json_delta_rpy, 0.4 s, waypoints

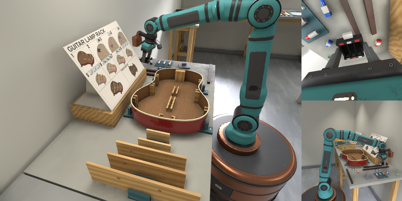R 665 -331 70, 22 -14 -96, 51 86 -1, 61. Camera 636 788 549, 0 -80 -60, -100 1 -2

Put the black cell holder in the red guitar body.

{"arm": {"position": {"x": -68.5, "y": 150.3, "z": 41.9}, "rotation": {"roll": 0.4, "pitch": 0.0, "yaw": 14.6}, "grip": 0.47}}
